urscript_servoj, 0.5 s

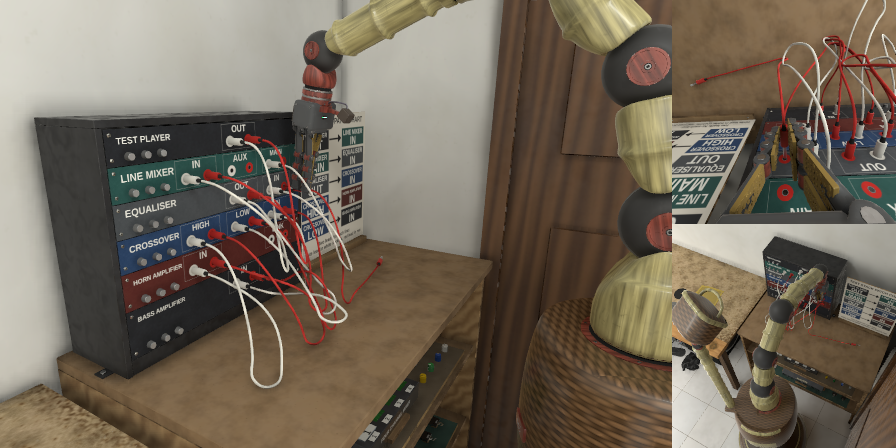R joints 23 15 19 77 0 58 -2, 652 -262 278, 17 -7 -98, 36 93 0, 12. Torso joints 138. Base. Camera 398 724 461, 18 -95 -27, -98 -18 0
servoj([0.4031, 0.2601, 0.3370, 1.3432, 0.0062, 1.0129, -0.0395])
rq_move(231)
set_torso([0.138])
set_base([0.000, 0.000, 0.0000])

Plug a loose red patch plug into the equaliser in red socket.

servoj([0.4032, 0.2815, 0.3295, 1.3185, 0.0067, 1.0190, -0.0395])
rq_move(255)
set_base([0.000, 0.000, -0.0001])
